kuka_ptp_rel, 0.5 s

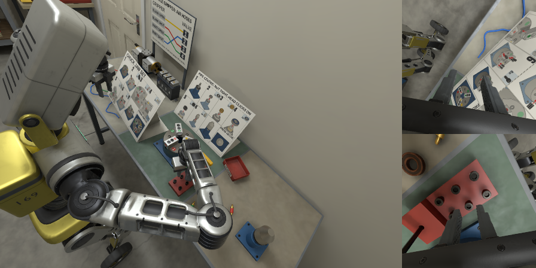R joints 102 57 -113 119 -90 76 -4, 380 -230 72, 0 0 -100, -90 43 0, 27. L joints 109 73 -88 130 108 -102 -10, 309 270 212, 0 0 -100, 94 35 0, 43. Torso joints 427. Base. Camera 54 -445 820, 57 33 -75, 69 -69 21

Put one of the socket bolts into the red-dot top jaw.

R: PTP_REL {A1 -1.28, A2 -0.77, A3 -2.37, A4 -0.62, A5 -2.05, A6 -2.86, A7 0.44}
L: PTP_REL {A1 -0.09, A2 0.10, A3 -0.06, A4 0.08, A5 -0.12, A6 0.10, A7 -0.05}
